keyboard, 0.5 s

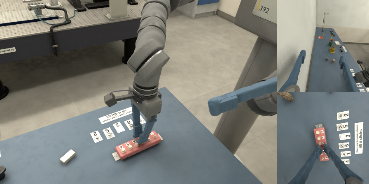R 39 514 401, 0 100 -9, -50 8 86, 10. L 157 213 166, -84 41 -36, -38 5 93, 124. Camera 558, 4 65 76, 100 -6 0

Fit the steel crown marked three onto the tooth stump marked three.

R> d2 f3 s5 x1
